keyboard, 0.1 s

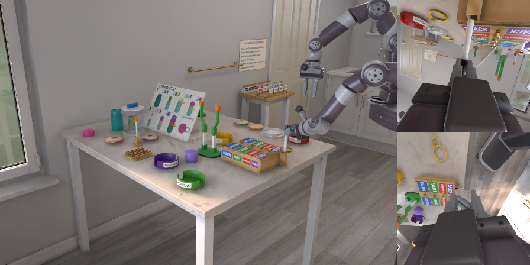R 518 336 1591, -1 100 0, 87 1 -50, 34. L 416 501 1521, -33 42 85, -93 0 -36, 13. Base. Camera 1555, 0 32 95, 100 0 0

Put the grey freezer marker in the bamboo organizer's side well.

L> a2 f2 w1 x4
